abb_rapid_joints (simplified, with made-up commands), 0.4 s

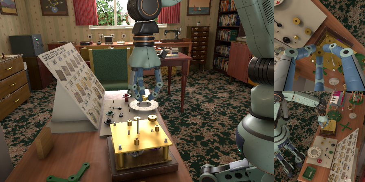R joints -39 11 97 -7 63 -82, 365 287 150, 0 1 -100, -56 83 1, 19, tips 0 -17 146, 15 9 146, -15 9 146. Torso joints 143. Base. Camera 200 816 360, 32 -89 -33, -94 -33 -2
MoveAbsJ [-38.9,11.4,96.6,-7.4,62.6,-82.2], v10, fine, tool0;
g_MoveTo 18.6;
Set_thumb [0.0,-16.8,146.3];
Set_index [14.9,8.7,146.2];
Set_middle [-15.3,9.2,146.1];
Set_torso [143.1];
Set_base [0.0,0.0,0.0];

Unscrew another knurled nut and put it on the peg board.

MoveAbsJ [-28.5,4.4,108.3,-6.3,57.1,-39.5], v300, fine, tool0;
g_MoveTo 4.0;
Set_thumb [0.0,-4.0,139.7];
Set_index [-1.6,0.9,137.2];
Set_middle [1.1,-0.1,136.8];
